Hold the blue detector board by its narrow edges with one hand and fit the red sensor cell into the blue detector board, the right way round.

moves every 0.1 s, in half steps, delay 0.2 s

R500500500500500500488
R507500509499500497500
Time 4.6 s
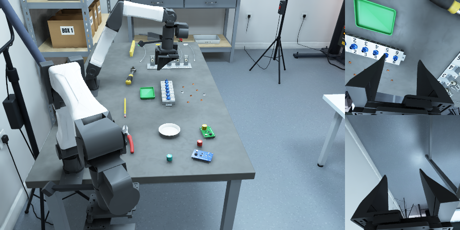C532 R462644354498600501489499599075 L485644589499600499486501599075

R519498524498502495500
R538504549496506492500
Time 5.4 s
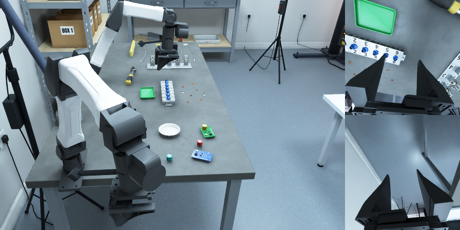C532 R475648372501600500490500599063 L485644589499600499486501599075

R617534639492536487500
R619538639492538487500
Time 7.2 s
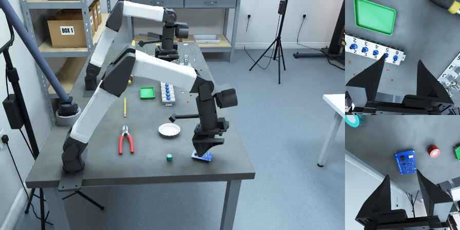C532 R529660442518597486526509596063 L485644589499600499486501599075

R500524513501502503500
R500540523503500503500
R498554529505500504500
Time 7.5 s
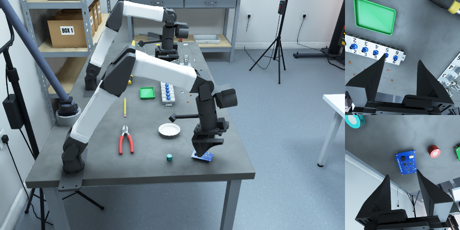C532 R529660442518597486526509596063 L485644589499600499486501599075

R498564529
R496566522
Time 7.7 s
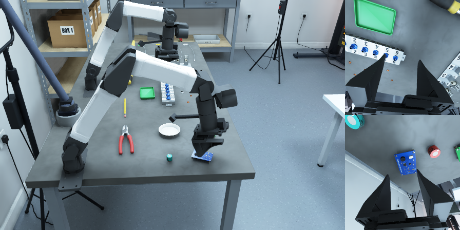C532 R529660442518597486527509596063 L485644589499600499486501599075

R497560514
R501548509
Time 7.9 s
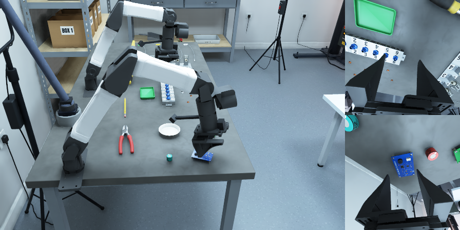C532 R529663444518597487526508596063 L485644589499600499486501599075

R501540509
hold
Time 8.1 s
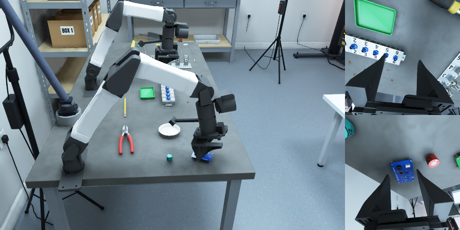C532 R528667445516598487526508596063 L485644589499600499486501599075

hold
hold
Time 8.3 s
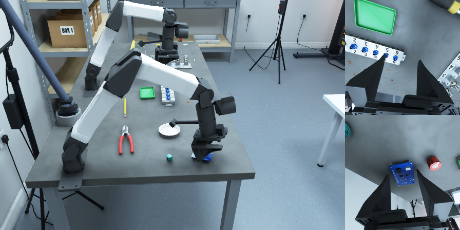C532 R529668445517598487526508596063 L485644589499600499486501599075

R495524507501500504478
hold
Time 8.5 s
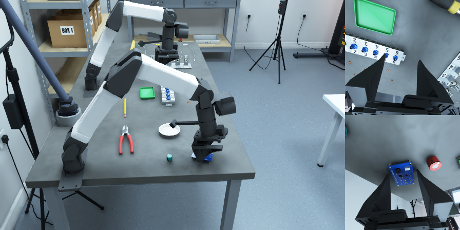C532 R529668445518598488526508596063 L485644589499600499486501599075

hold
R494524506501500504495
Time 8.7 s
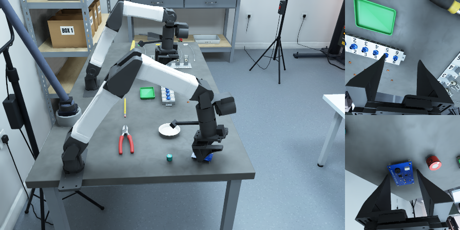C532 R529668445518598488526507596056 L485644589499600499486501599075

hold
hold
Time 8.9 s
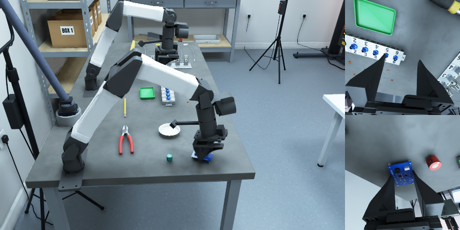C532 R529669445518598488526507596044 L485644589499600499486501599075

R485492505501498503500
R476464507502494501500
R455438525502486501500
R431418550501476503500
R416410589502464501500
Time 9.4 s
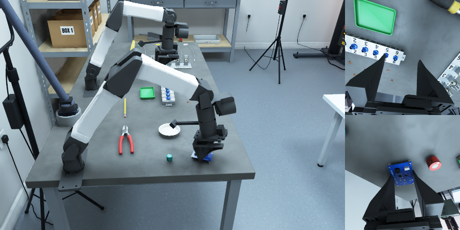C532 R529668445518598488526508596044 L485644589499600499486501599075

R410420623503454499500
R403444644501448503500
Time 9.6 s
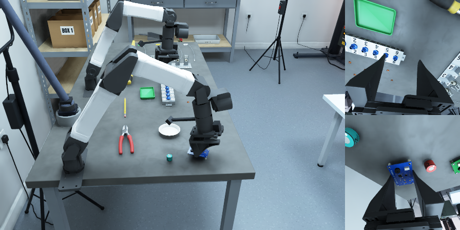C532 R524662450519598489519508598044 L485644589499600499486501599075

R402470652501446504500
R415498659501446504500
